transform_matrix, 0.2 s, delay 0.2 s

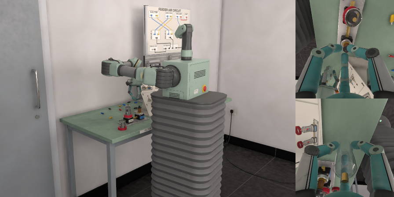R 342 -238 73, 0 0 -100, -86 50 0, 32, tips 0 -23 147, 21 12 147, -21 12 146. L 428 -28 176, 0 1 -100, 87 50 0, 13, tips 0 14 146, 13 -8 146, -12 -7 146. Base. Camera -776 1481 632, 57 -79 -23, -81 -59 0
right matrix: -0.503 -0.865 0.002 0.342 -0.865 0.503 0.002 -0.238 -0.003 -0.001 -1.000 0.073; gripper: 0.032; thumb: 0.000 -0.023 0.147; index: 0.021 0.012 0.147; middle: -0.021 0.012 0.146
left matrix: -0.502 0.865 -0.001 0.428 0.865 0.502 0.007 -0.028 0.006 0.003 -1.000 0.176; gripper: 0.013; thumb: 0.000 0.014 0.146; index: 0.013 -0.008 0.146; middle: -0.012 -0.007 0.146
base: 0.000 0.000 0.000

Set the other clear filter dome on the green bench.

right matrix: -0.502 -0.865 0.001 0.330 -0.865 0.502 -0.001 -0.259 0.000 -0.001 -1.000 0.021; gripper: 0.017; thumb: 0.000 -0.013 0.143; index: 0.010 0.003 0.141; middle: -0.011 0.006 0.142
left matrix: -0.502 0.865 0.003 0.436 0.865 0.502 0.001 -0.077 -0.001 0.003 -1.000 0.135; gripper: 0.007; thumb: 0.000 0.014 0.147; index: 0.012 -0.007 0.147; middle: -0.012 -0.007 0.147
